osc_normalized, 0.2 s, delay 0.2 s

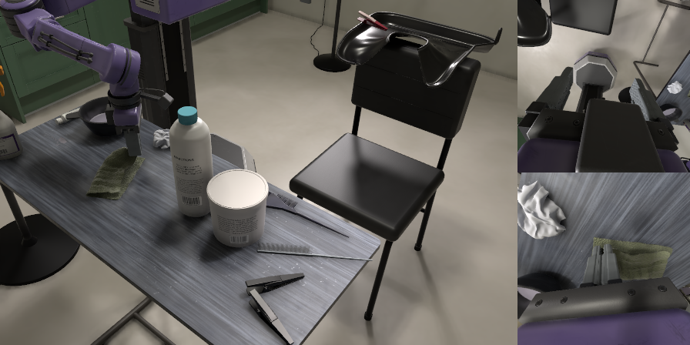R 387 -531 786, -1 0 -100, 72 -70 0, 4. L 530 -17 1045, 0 0 -100, 0 -100 0, 94. Camera 1165 -1053 1430, -48 61 -62, 78 62 1

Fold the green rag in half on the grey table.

[0.010, 0.008, -0.038, 0.000, 0.000, 0.000, 0.91, 0.000, 0.000, 0.000, 0.000, 0.000, 0.000, -1.00]
